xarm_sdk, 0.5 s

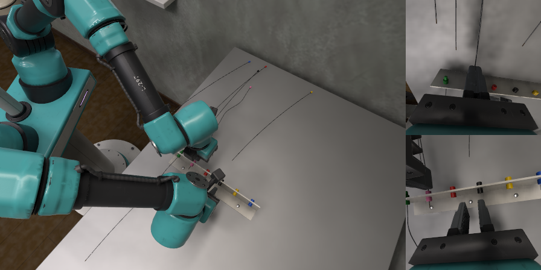R 708 -189 895, 27 58 -77, 91 -42 0, 20. L 666 -83 900, 0 0 -100, 91 -42 0, 0. Camera 736 -348 1564, -9 44 -89, 98 17 -2
right.set_servo_cartesian([708.2, -188.5, 895.4, -179.6, -39.5, 64.7])
right.set_gripper_position(184)
left.set_servo_cartesian([666.0, -83.5, 900.1, 179.9, -0.1, 64.9])
left.set_gripper_position(0)

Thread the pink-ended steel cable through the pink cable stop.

left.set_servo_cartesian([666.0, -83.5, 900.6, 179.9, 0.0, 64.9])
left.set_gripper_position(179)
